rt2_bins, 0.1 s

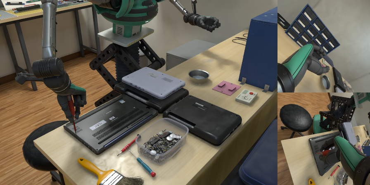R 204 -647 90, 20 -11 -97, -43 88 -18, 10, tips 16 32 124, 24 58 125, 6 56 125, -10 43 56, -22 42 51. L 363 212 207, 37 -93 -2, -93 -36 -3, 42, tips 15 -18 124, 23 -75 126, 6 -75 125, -10 -40 66, -21 -39 60. Base. Camera 765 -1092 584, -47 72 -51, 84 54 -2

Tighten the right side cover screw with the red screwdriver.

0 128 128 128 129 128 104 253 128 128 128 128 128 128 128 128 128 128 128 128 128 128 128 128 128 128 128 128 128 143 128 128 128 128 128 128 128 128 128 128 128 128 128 128 128 128 128 128
